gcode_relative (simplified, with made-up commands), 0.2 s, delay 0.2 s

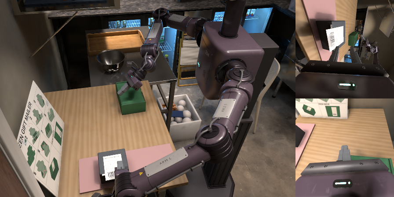R 518 -93 141, 73 24 -64, 31 -95 0, 0. L 526 369 141, 8 -91 -40, -3 -40 91, 36. Base. Camera 493 905 955, -9 -75 -65, -99 10 3

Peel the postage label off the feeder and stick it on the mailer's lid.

T1 G91 G1 X0.4 Y0.1 Z-0.2
T2 G91 G1 X5.1 Y14.0 Z-17.1 A-0.7 B0.3 C0.9 S35.9
